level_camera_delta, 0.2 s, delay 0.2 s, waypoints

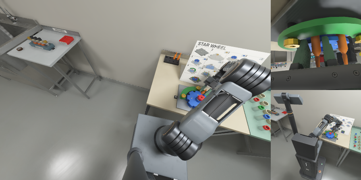R 486 573 317, -44 82 -37, 66 1 -75, 27. Base. Head 12 60. Camera 638, 0 87 50, 100 0 0

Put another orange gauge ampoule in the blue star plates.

R497448502500500500497 B500500500
